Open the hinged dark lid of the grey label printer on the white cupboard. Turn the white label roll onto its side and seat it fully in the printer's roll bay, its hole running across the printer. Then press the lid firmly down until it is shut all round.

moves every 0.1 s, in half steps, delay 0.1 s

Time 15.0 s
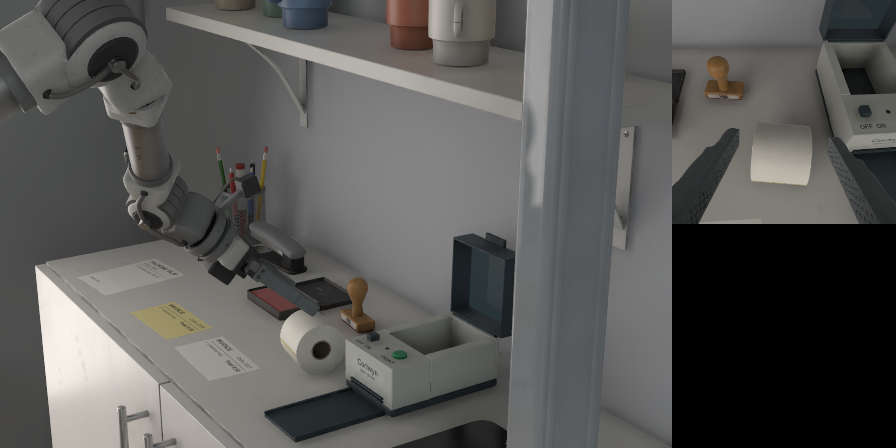C518 R488641601570566529539500408080e440538522

hold
R506512502
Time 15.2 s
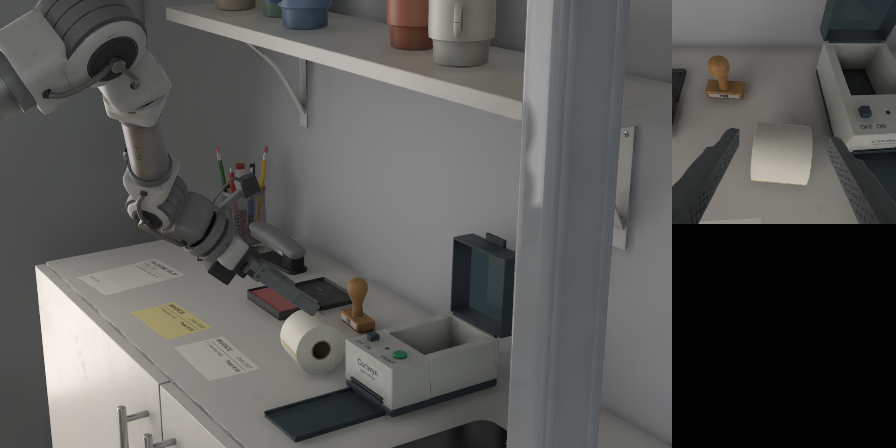C518 R488641601570565530539500408080e440538522

R511524505500502500500
R517532507
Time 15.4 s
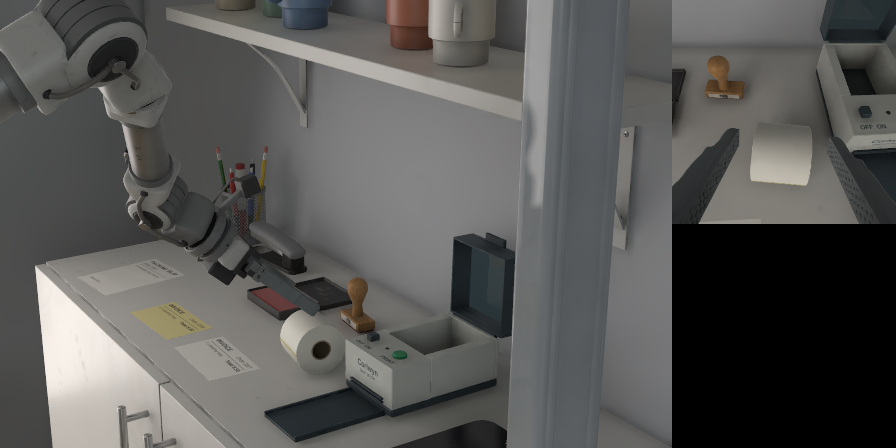C518 R489642601570566529539500408080e441540523

R517530507
R517528507
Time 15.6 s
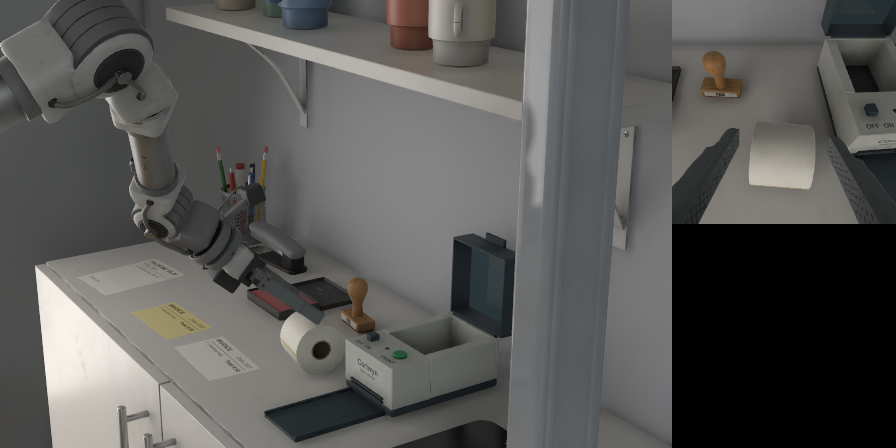C518 R490645602570566529538500408080e442542524

R514524505
R508514503
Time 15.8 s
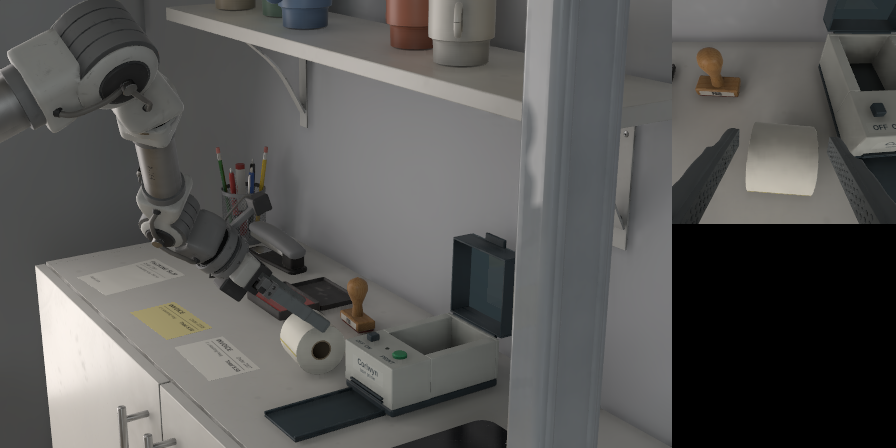C518 R492648603570566529538500408080e443545525

hold
hold
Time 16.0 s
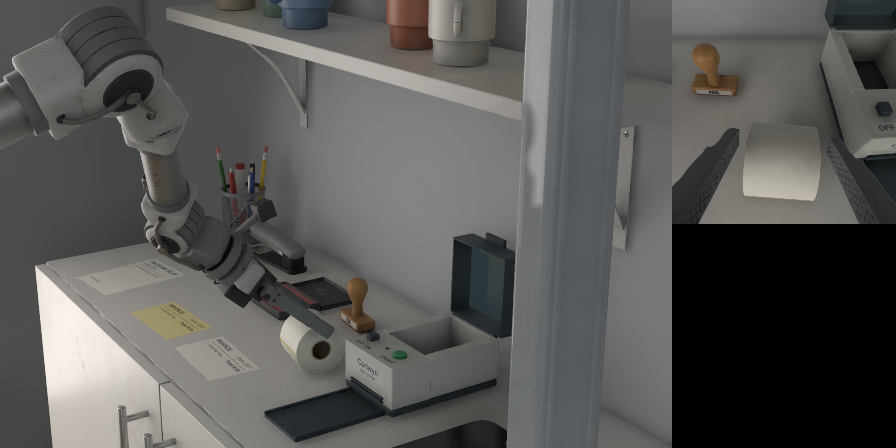C518 R493650603570566529538500408080e443547525

hold
R500500500500500500478
hold
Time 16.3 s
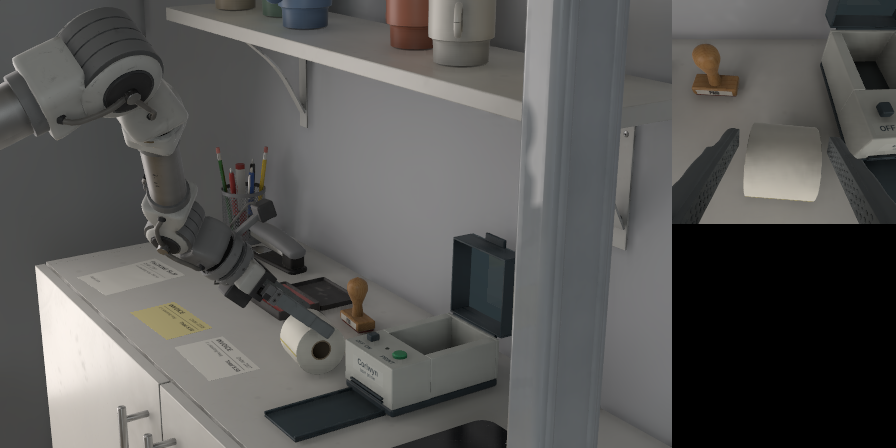C518 R493650603570566529538500408080e443547525

hold
R500500500
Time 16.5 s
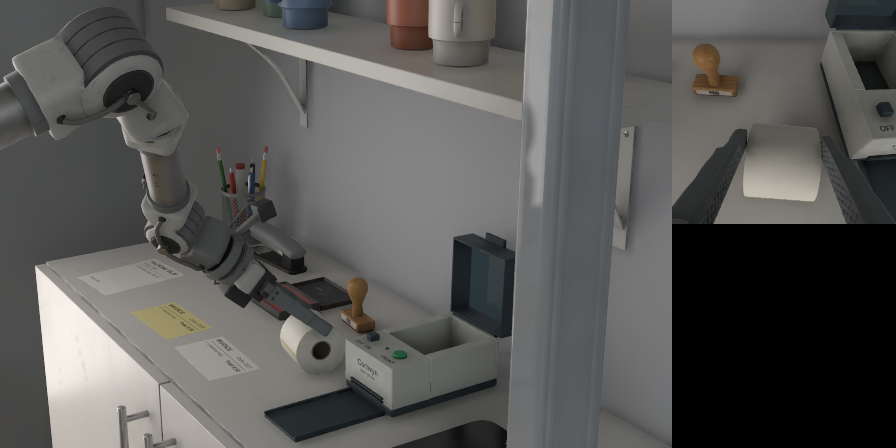C518 R493650603570565529538500408064e443547525

R500492500
R500476500500498500492
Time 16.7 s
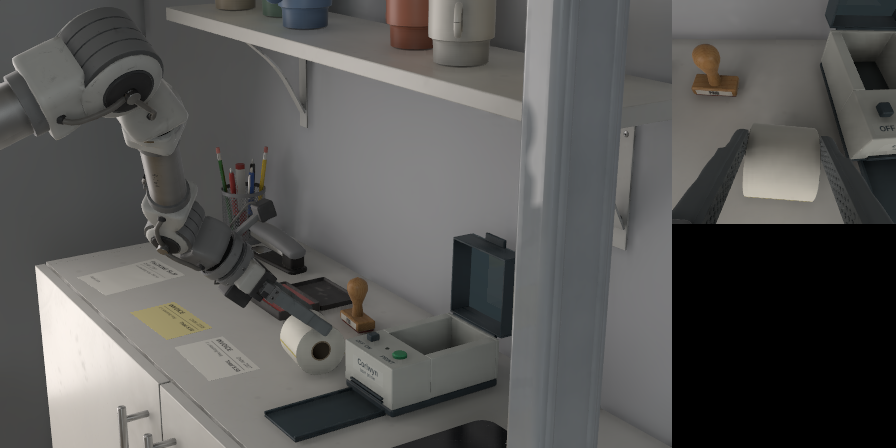C518 R493650603570566529538500408064e443546525

R502450501
R500426500e481450479
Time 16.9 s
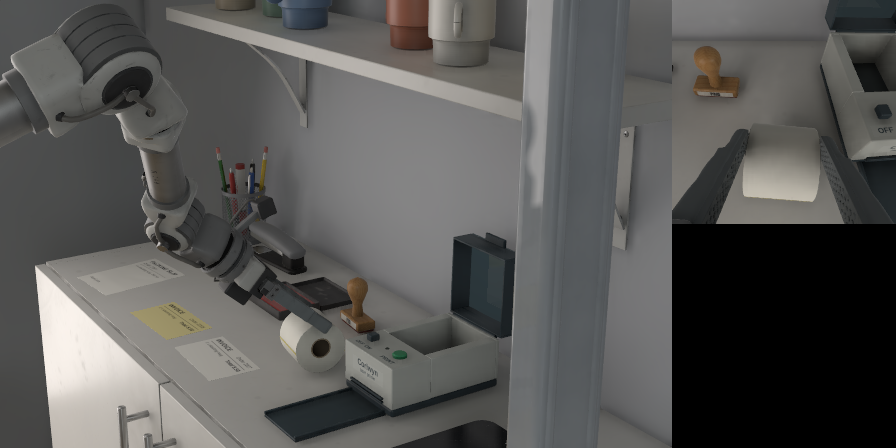C518 R493647603570566529539500408064e442543524

R504410498500498500500
R516404495501494498500
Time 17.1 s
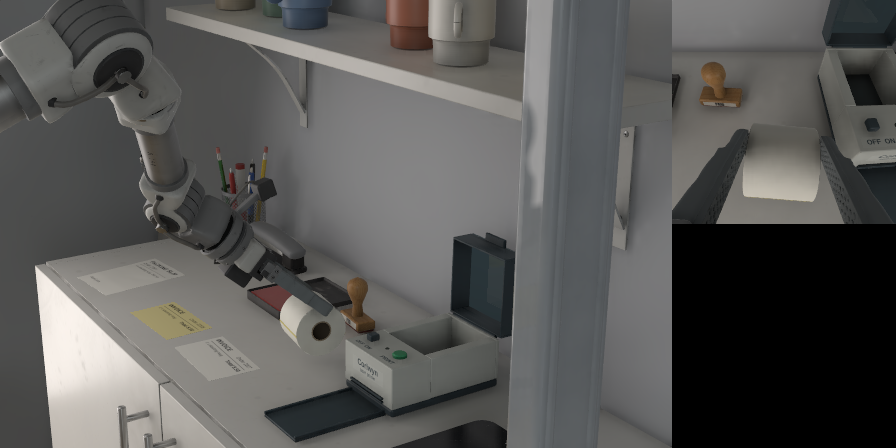C518 R493638603569566530539500408064e439536521

R538416488501492498500
R566448477501492498500
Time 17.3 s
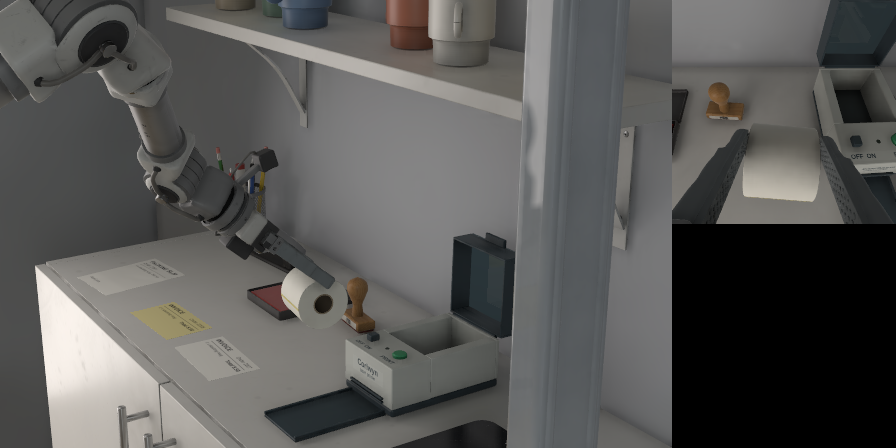C518 R495630603569565531541500409064e438533519

R590474469501492498500
R596492466501492498500
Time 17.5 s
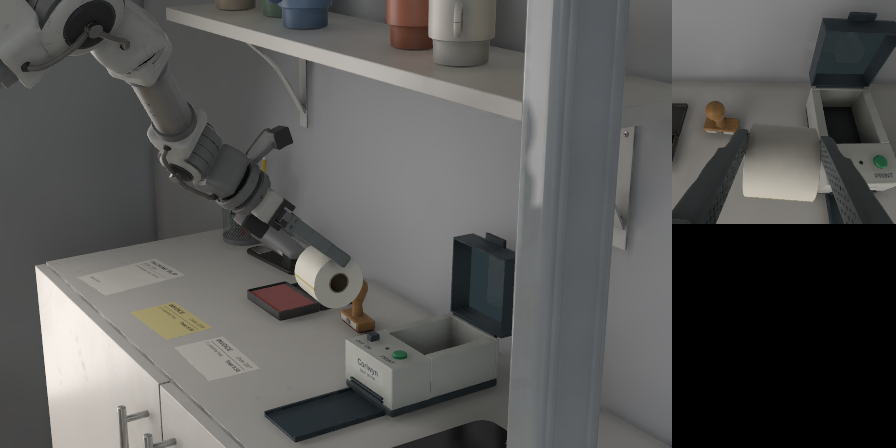C518 R504623599568565534544500410064e437530514

R596498466502492497500
R595498465502492497500e527528473
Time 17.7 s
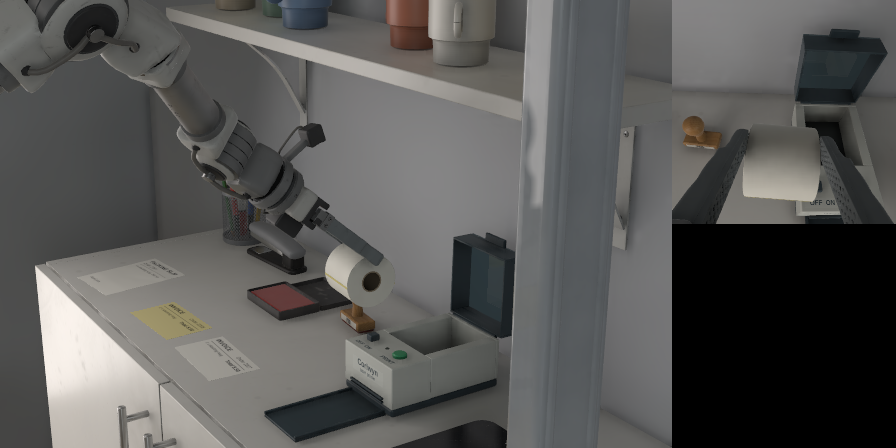C518 R514623596567564536547500412064e440532511

R591506467500492497500e527532480
R580516472500494497500
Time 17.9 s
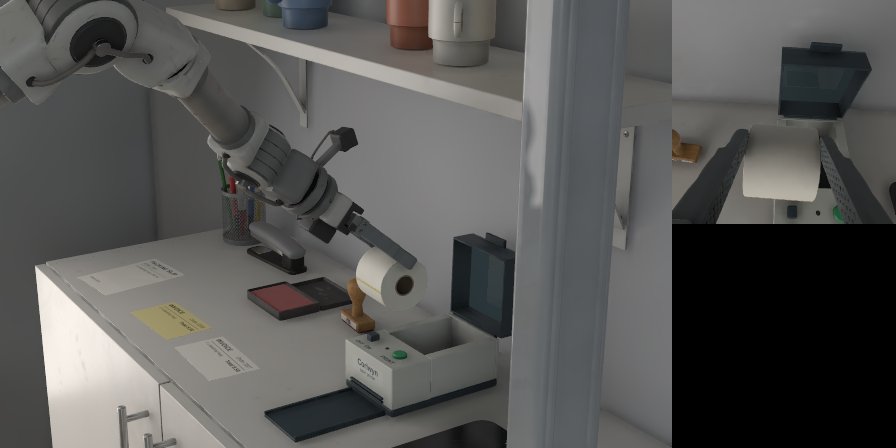C518 R522623593567564538549500413064e441534509

R557528480501496498500
R525532489
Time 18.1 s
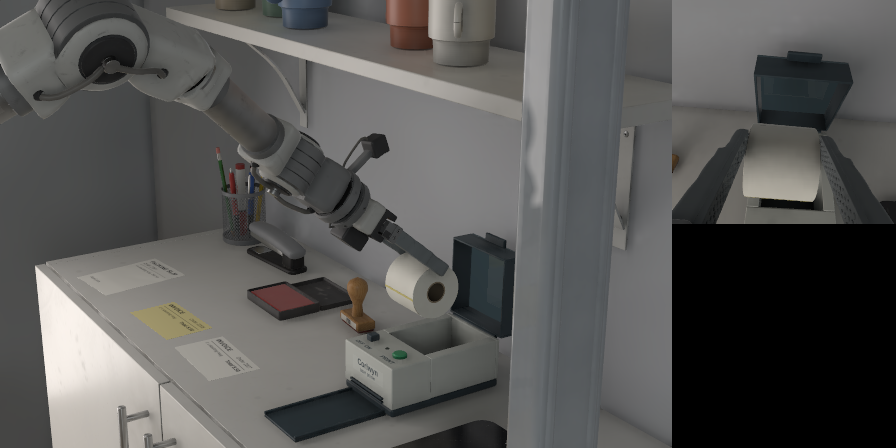C518 R533625589566563540552500414064e445539508

R504526498
hold
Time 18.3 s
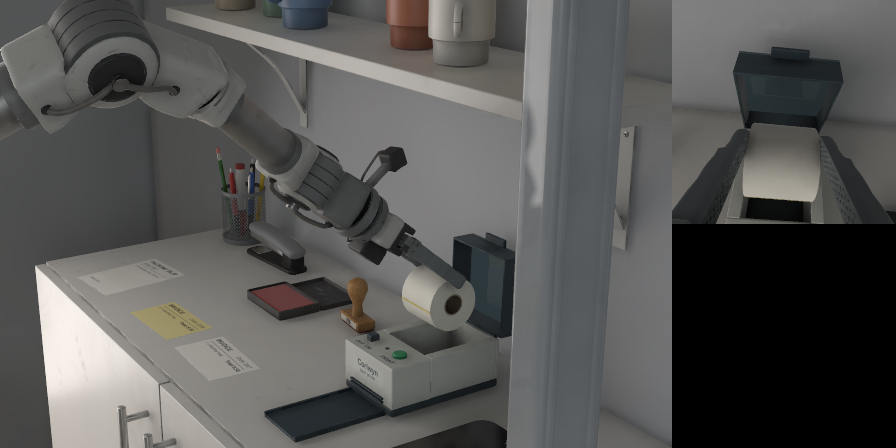C518 R534628588566563541552500415064e446541508

hold
hold
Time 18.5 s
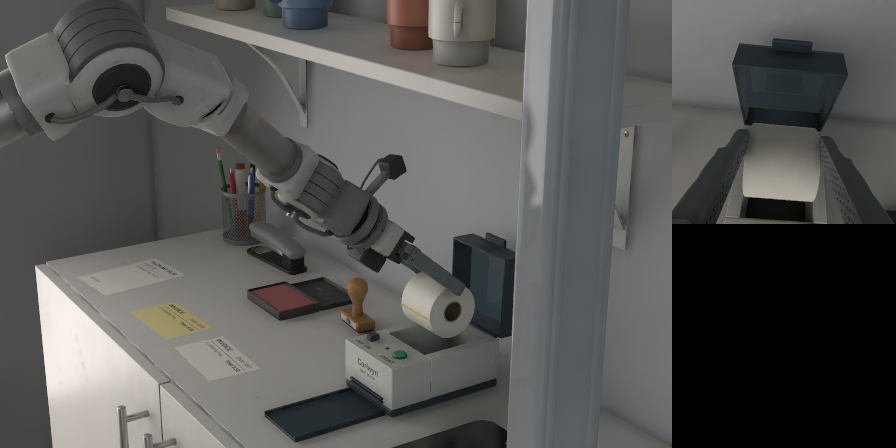C518 R534630589566563541552500415064e447542507

R500500500
R500502500
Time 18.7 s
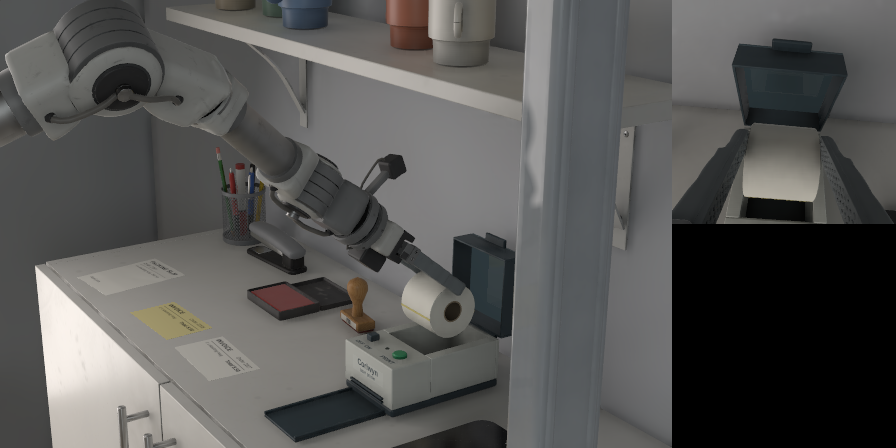C518 R534630589566563541552500415064e447542507

R500514500
R500530500
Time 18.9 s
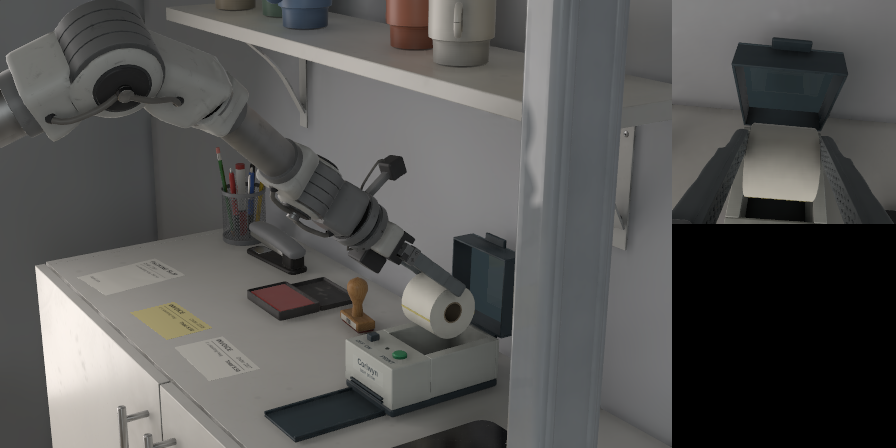C518 R534631589566563541552500415064e448543507

R500548500
R500556500
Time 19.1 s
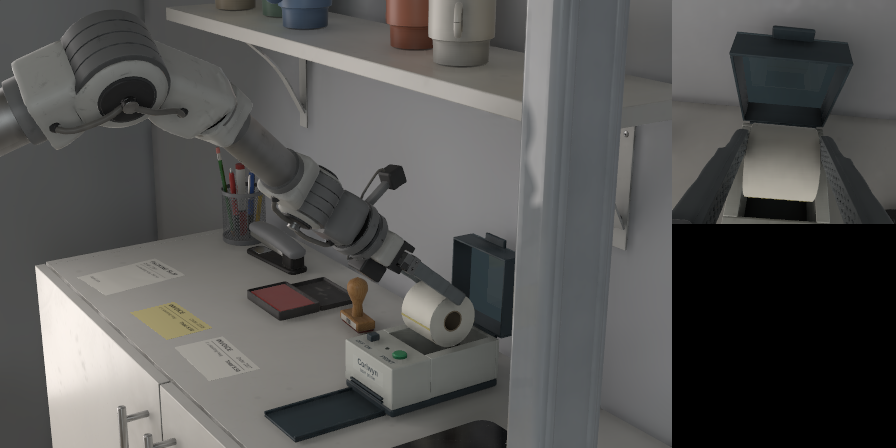C518 R534634589566563540552500415064e448545507

R500550500
R501540498
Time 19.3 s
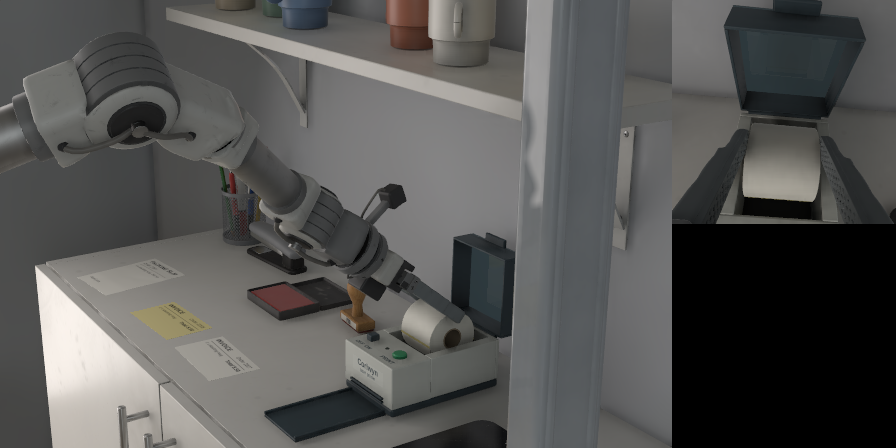C518 R535642589566563540552500415064e452552506

R500528500
R500518500
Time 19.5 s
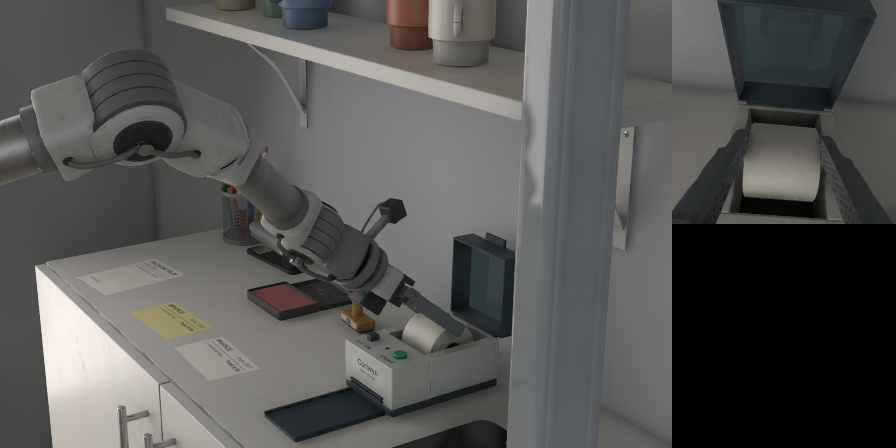C518 R535645589566563541552500415064e453555506

R500508500
R500502500
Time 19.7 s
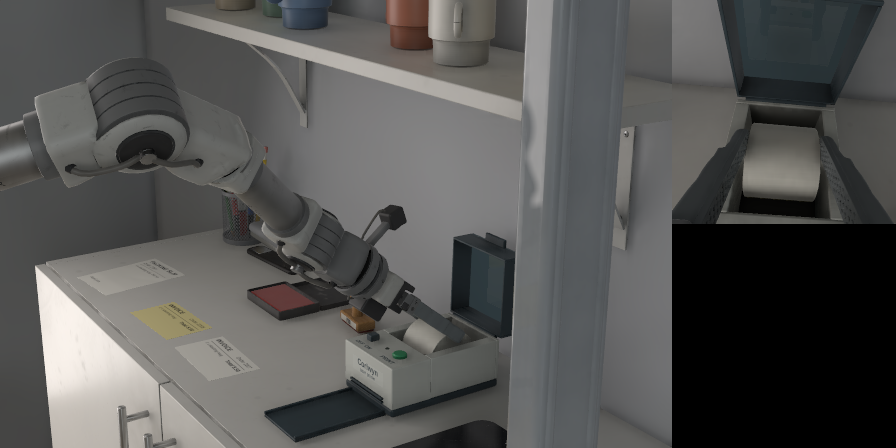C518 R535646589566563540552500415064e453556506

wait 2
R500502500500500500511
hold
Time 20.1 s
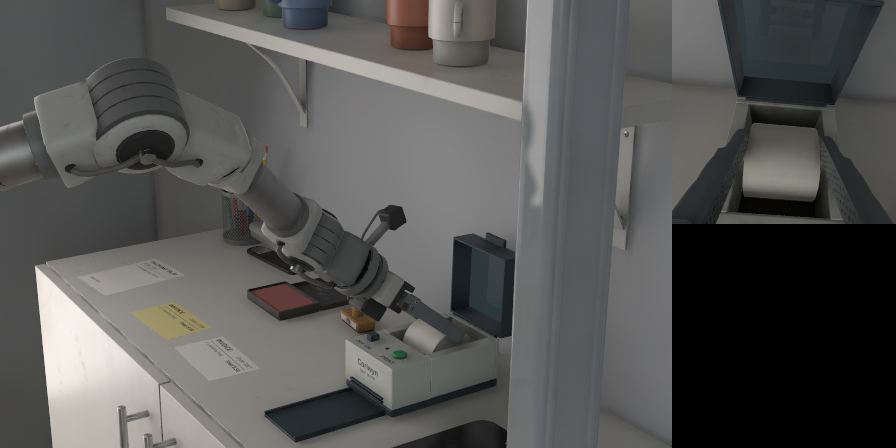C518 R535646589566563540552500415064e453556506

R500502500
hold
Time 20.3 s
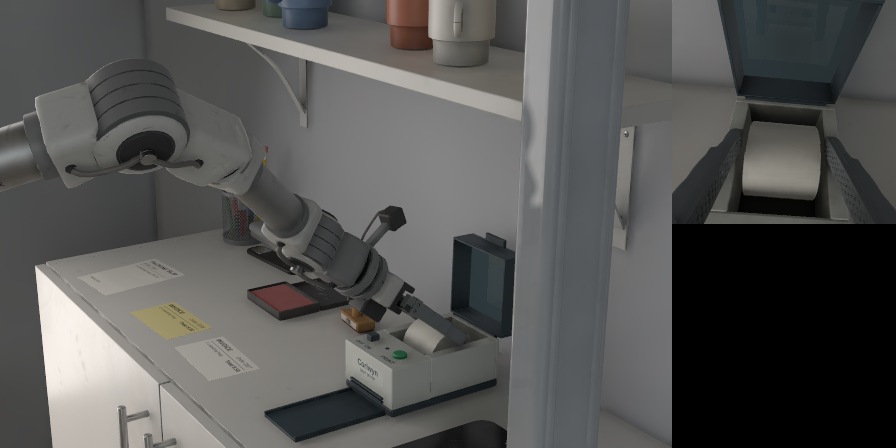C518 R535646589566563540552500415075e453556506

R500490500
R500474500
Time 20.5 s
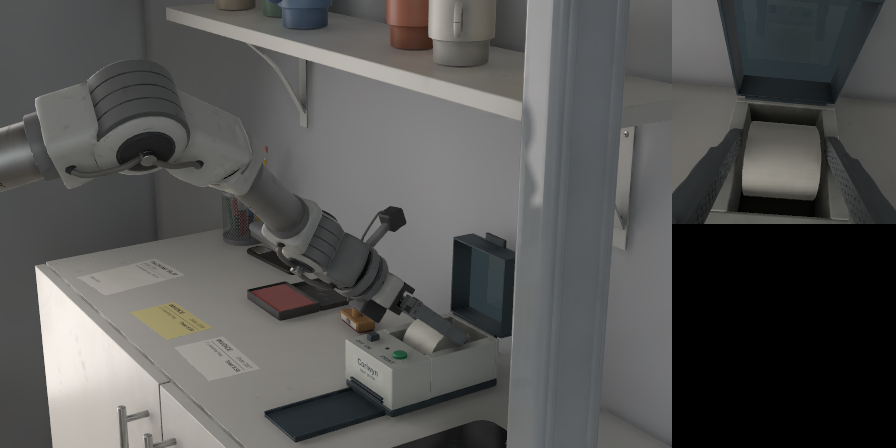C518 R535646589566563540552500415075e453556506

R500448500
R500424500
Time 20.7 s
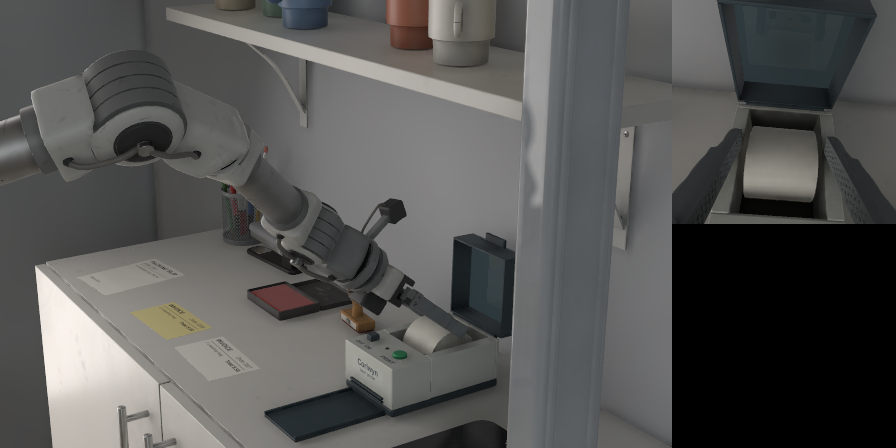C518 R535643588567563540552500415075e452554506

R505404504501504498460
R512396504503514492460e468440514
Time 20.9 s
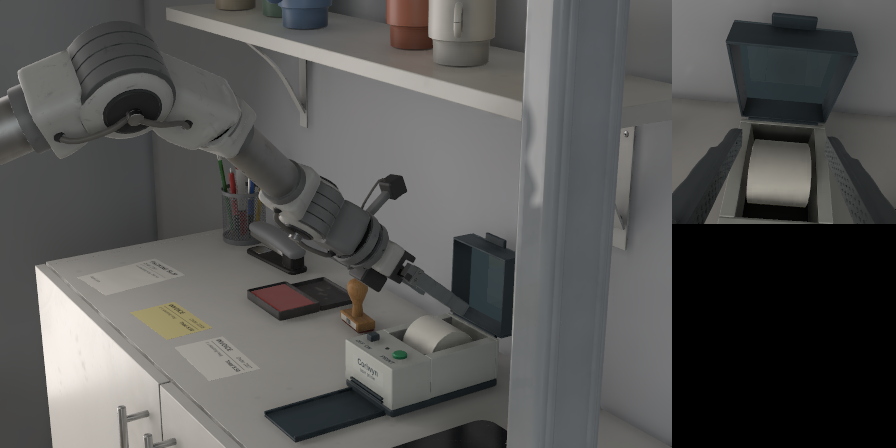C518 R535633589567563540552500414074e450547507

R530404517504518491460e476466522
R554424532504518491460e489502542
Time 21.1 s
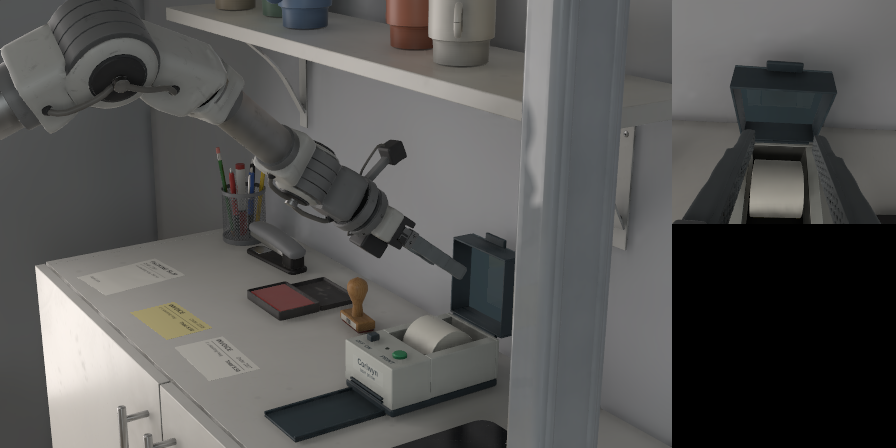C518 R538620590572559536545500411038e445539510

R571454545504512495462
R576486548501506498500
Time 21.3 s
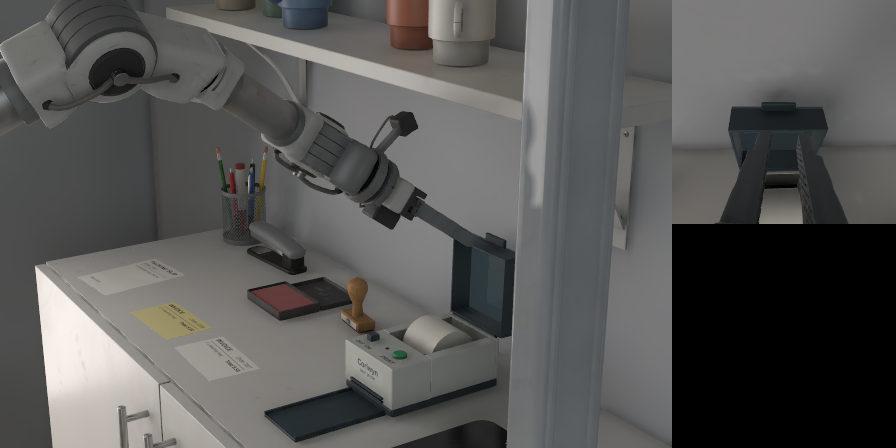C518 R543615594575557534541500409016e445540513

R568504542
R554518532
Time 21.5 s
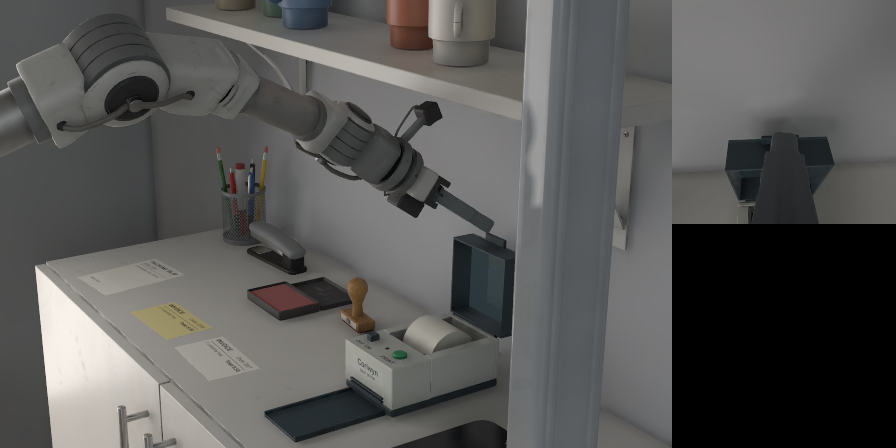C518 R553615600575557533540500408000e448552521

R534522515
R512522501
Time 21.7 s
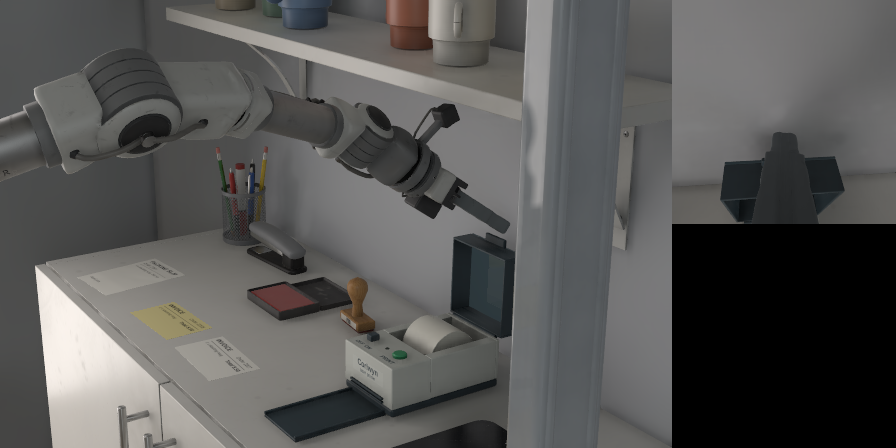C518 R556616601575557533540500408000e448556523

R487512491
R468502479
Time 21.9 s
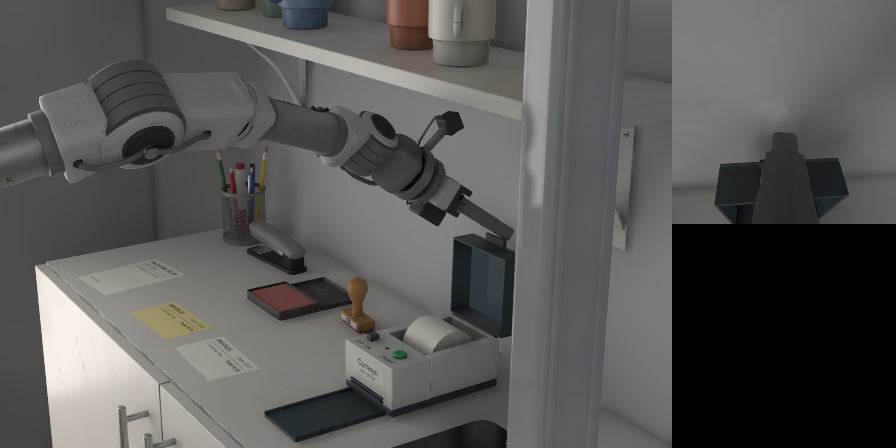C518 R557618601575557533540500408000e449559524

R451506469
R439516461498500503500e482432467
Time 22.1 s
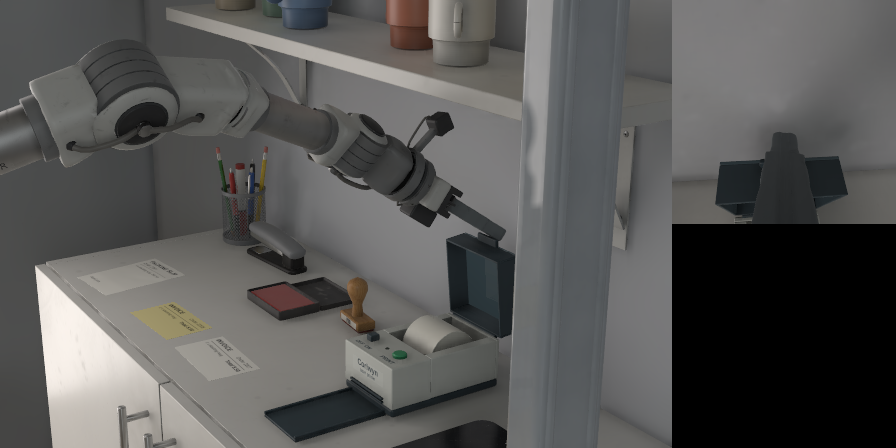C518 R553617599576556533540500408000e448554522

R433528459e487444463
R436538458499500504500
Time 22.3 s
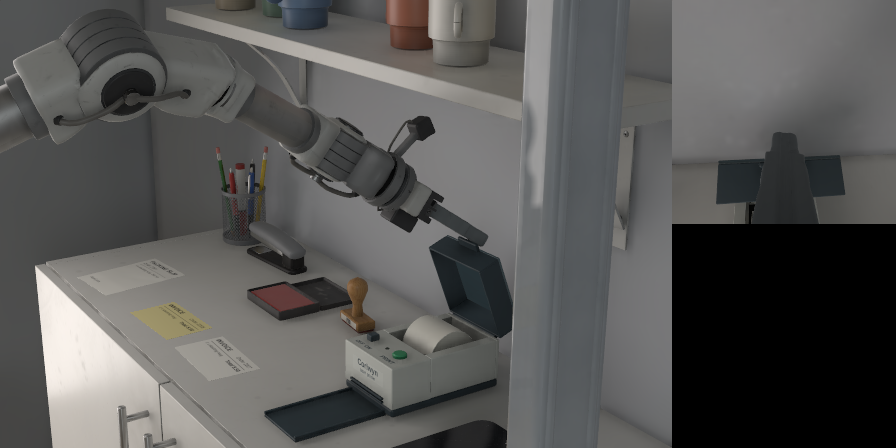C518 R546619595575557533540499408000e446546519

R441546462499500504500
R446550466499500504500
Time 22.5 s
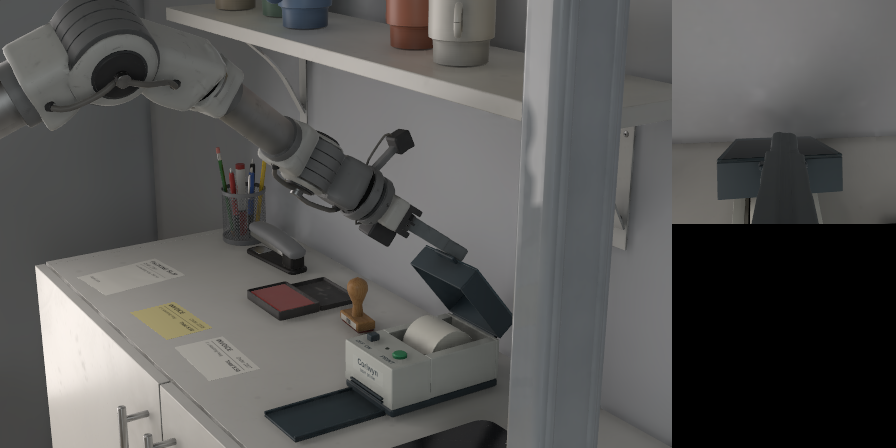C518 R539623590575558533540500408000e445541515

R450550471
R459552475499500502500
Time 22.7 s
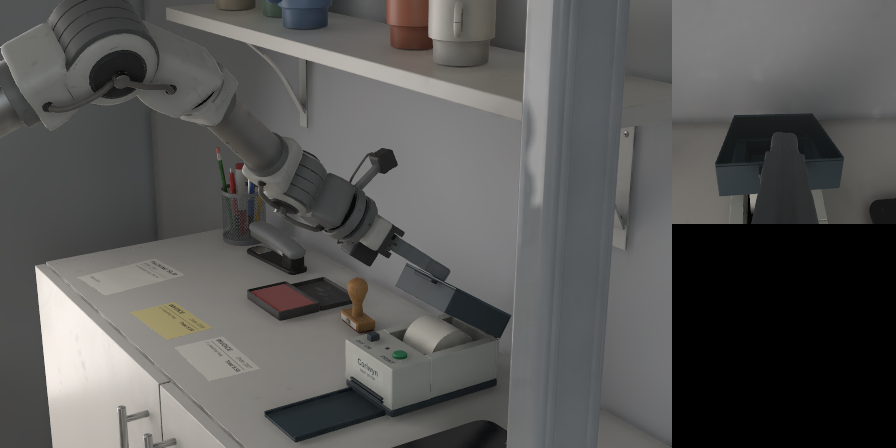C518 R533628587574559532540500408000e445540511

R470548483
R483540490499500502500
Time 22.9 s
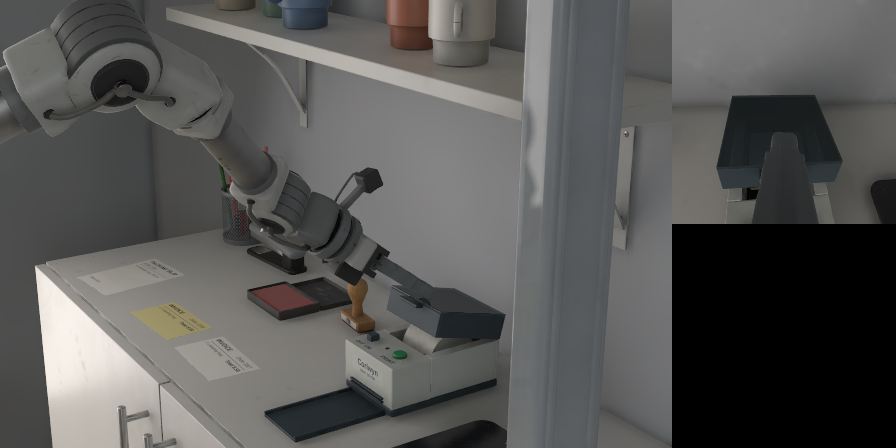C518 R528635584574559532540500408000e447543507

R491530496
R495522496
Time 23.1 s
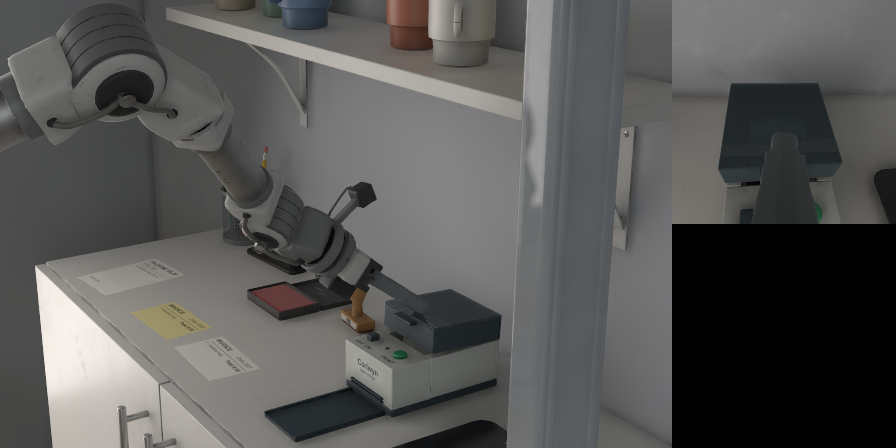C518 R528637584574559532540500408000e448543507

R497522498
hold
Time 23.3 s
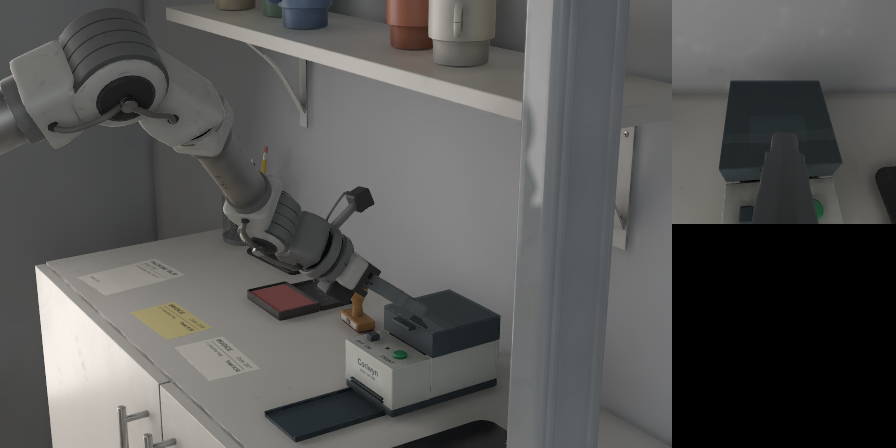C518 R527638583574559532540500408000e448545507

hold
R497504498
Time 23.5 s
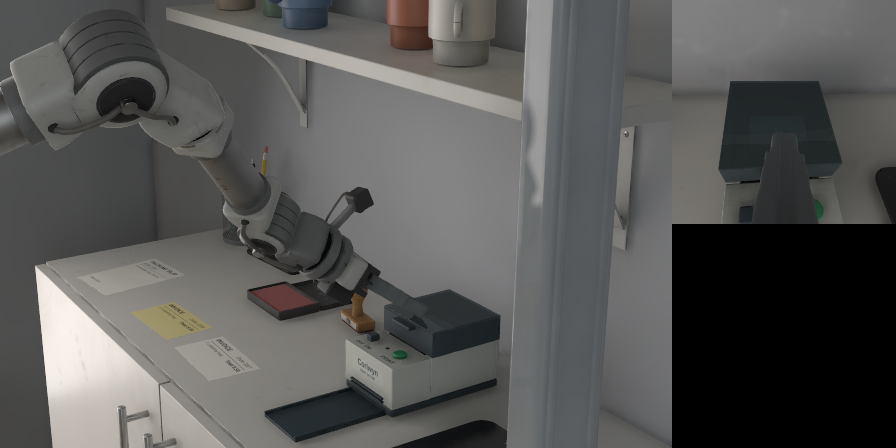C518 R527638583574558532540500408000e449545507

R492486494499500504510
R486456492
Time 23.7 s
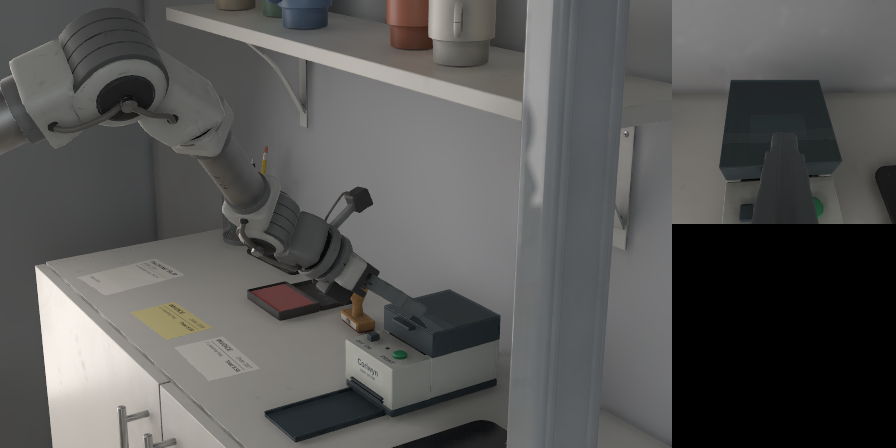C518 R527638583574559532540500408000e448544506

R478428489499500502533
R462420485
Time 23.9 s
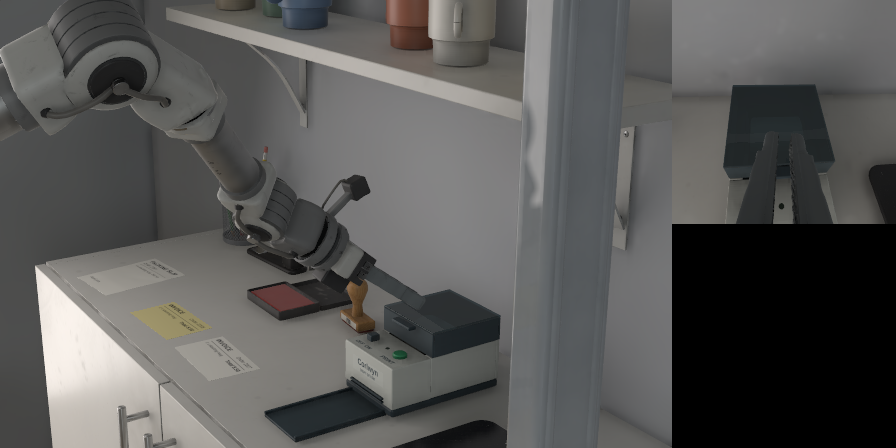C518 R524630582573560532540500408024e444536505

R452422477500500500540
R449426478500500500530e449430475
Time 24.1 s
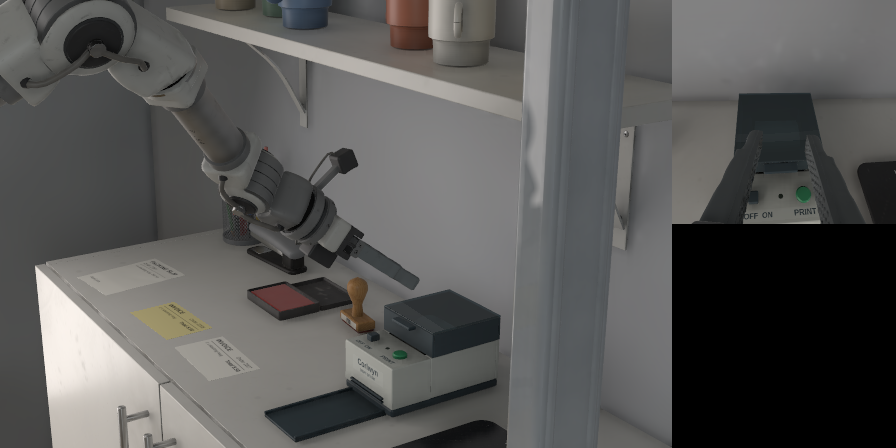C518 R519621579573560532540500408053e439528503

R455434480500500500527e448438480
R466450485e458454487
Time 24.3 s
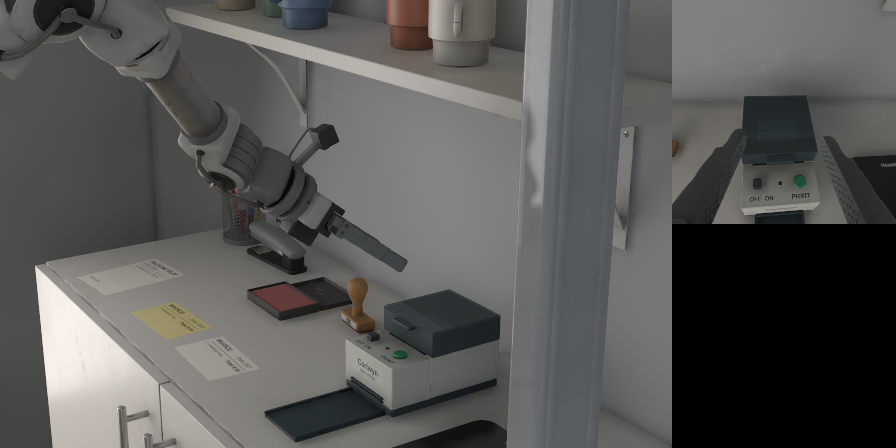C518 R515615578573560532540500408075e436524501

R477466491e470470493
R488484496e485486497
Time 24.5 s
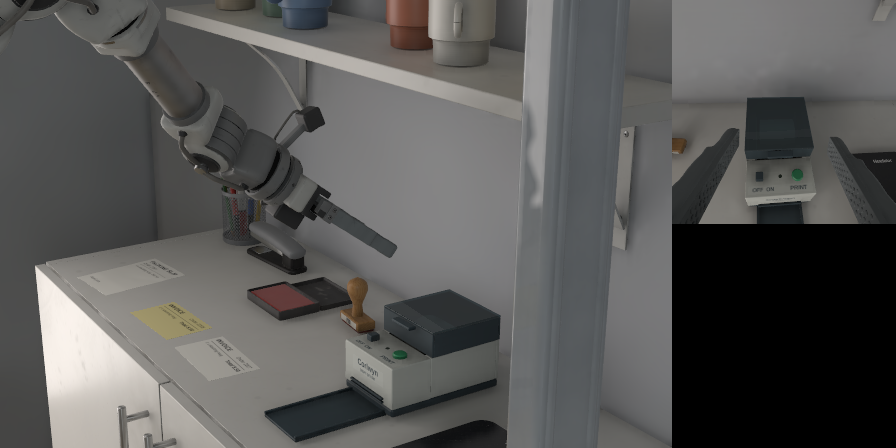C518 R511610576573560532540500408080e430517499

hold
hold
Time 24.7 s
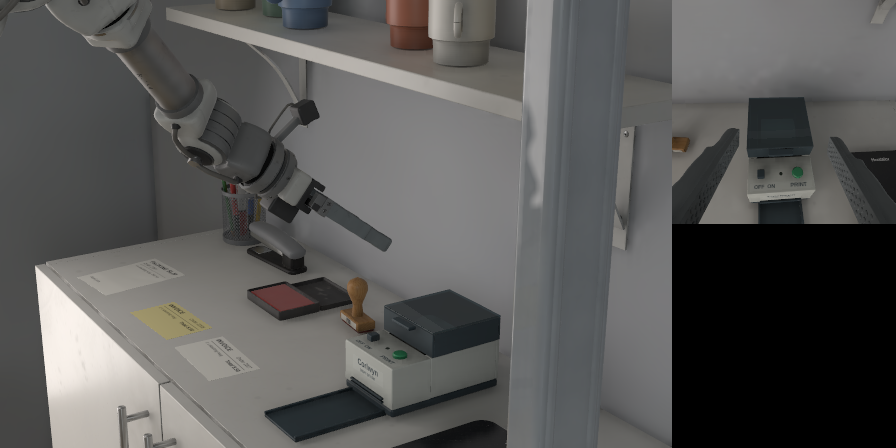C518 R510609576573560532540500408080e429517499

hold
hold
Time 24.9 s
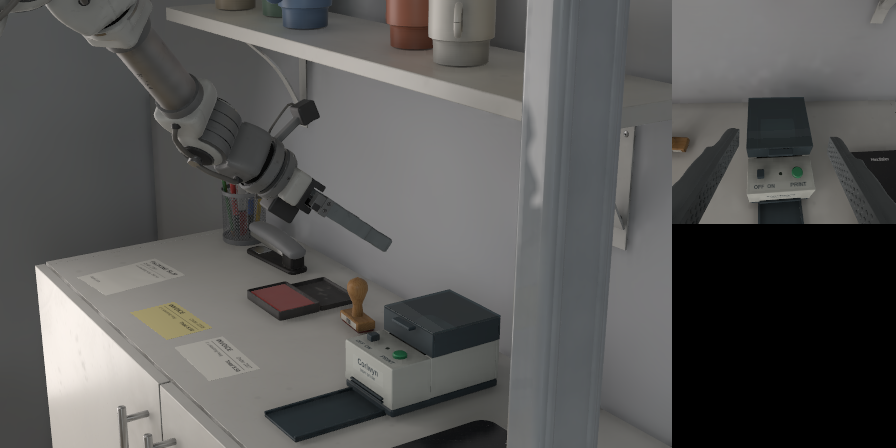C518 R510609576573560532540500408080e429517499

hold
hold
